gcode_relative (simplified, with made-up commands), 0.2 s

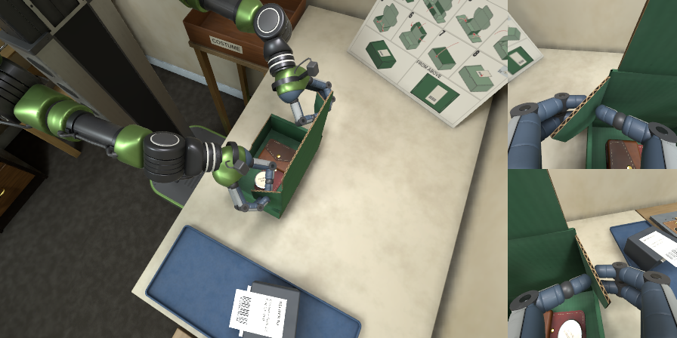R 551 -142 168, 82 -10 -56, -13 -99 0, 4, tips 0 -10 125, 12 10 127, -12 13 128. L 573 102 168, 83 -5 -56, -6 -100 0, 11, tips 0 12 126, 12 -14 128, -12 -18 130. Base. Camera 628 -262 706, -25 28 -93, 87 48 -9

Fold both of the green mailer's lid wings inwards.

T1 G91 G1 X-1.6 Y11.3 Z-0.3 A0.1 B-0.1 C3.7 S0.6
T1 M100 (thumb) 0.0 -0.2 -0.1
T1 M100 (index) 0.0 1.3 0.9
T1 M100 (middle) 0.0 1.8 1.8
T2 G91 G1 X-4.0 Y-9.8 Z-0.3 A-0.1 B0.0 C-3.8 S1.4
T2 M100 (thumb) 0.0 -1.3 -1.3
T2 M100 (index) 0.0 2.9 -1.0
T2 M100 (middle) 0.0 2.6 -0.1
